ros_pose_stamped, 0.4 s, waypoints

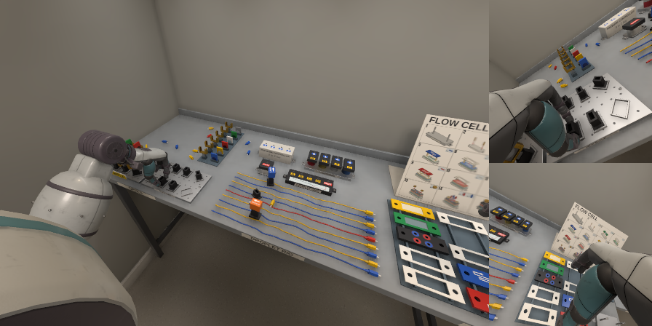R 629 -230 222, 0 0 -100, 100 0 0, 119, tips 21 -14 152, 30 130 154, 6 130 155. L 439 618 40, 1 1 -100, -97 -26 -2, 12, tips 21 -35 153, 23 -78 155, 9 -55 78. Base. Head 36 40. Camera 198 50 561, 62 45 -64, 59 -81 0
right_pose: {position: {x: 0.6289, y: -0.2299, z: 0.2222}, orientation: {x: 0.707, y: 0.707, z: 0.000, w: 0.000}}
right_gripper: {position: 0.1190}
right_thumb: {thumb_x: 0.0213, thumb_y: -0.0135, thumb_z: 0.1519}
right_index: {index_x: 0.0300, index_y: 0.1296, index_z: 0.1536}
right_middle: {middle_x: 0.0057, middle_y: 0.1302, middle_z: 0.1545}
left_pose: {position: {x: 0.4387, y: 0.6185, z: 0.0399}, orientation: {x: -0.793, y: 0.609, z: -0.001, w: 0.009}}
left_gripper: {position: 0.0118}
left_thumb: {thumb_x: 0.0213, thumb_y: -0.0346, thumb_z: 0.1531}
left_index: {index_x: 0.0235, index_y: -0.0783, index_z: 0.1553}
left_middle: {middle_x: 0.0089, middle_y: -0.0553, middle_z: 0.0785}
base: {forward: 0.0000, left: 0.0000, turn_left: 0.000}
head: {pan: 0.628, tilt: 0.699}

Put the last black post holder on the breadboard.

right_pose: {position: {x: 0.6288, y: -0.2300, z: 0.2222}, orientation: {x: 0.707, y: 0.707, z: 0.000, w: 0.001}}
left_pose: {position: {x: 0.4387, y: 0.6185, z: 0.0410}, orientation: {x: -0.793, y: 0.609, z: -0.001, w: 0.009}}
left_gripper: {position: 0.0153}
left_thumb: {thumb_x: 0.0213, thumb_y: -0.0329, thumb_z: 0.1531}
left_index: {index_x: 0.0230, index_y: -0.0829, index_z: 0.1548}
left_middle: {middle_x: 0.0089, middle_y: -0.0547, middle_z: 0.0841}
base: {forward: 0.0000, left: -0.0001, turn_left: 0.000}
